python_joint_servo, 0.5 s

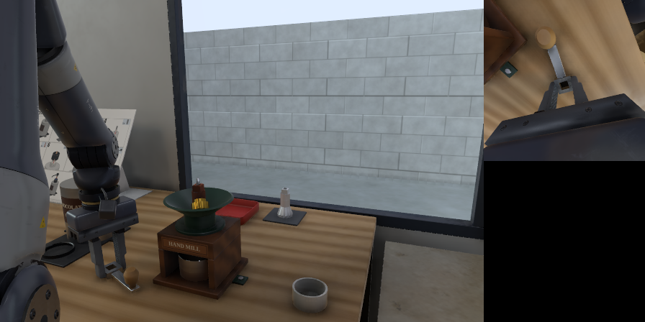R joints -35 25 109 -2 47 -40, 343 189 815, 0 -4 -100, -97 24 -1, 29. Torso joints 396. Camera -46 -337 1157, 83 50 -23, 51 -86 -2
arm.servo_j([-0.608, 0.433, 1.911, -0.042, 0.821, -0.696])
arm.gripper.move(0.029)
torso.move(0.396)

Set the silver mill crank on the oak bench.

arm.servo_j([-0.607, 0.436, 1.909, -0.042, 0.820, -0.697])
arm.gripper.move(0.042)
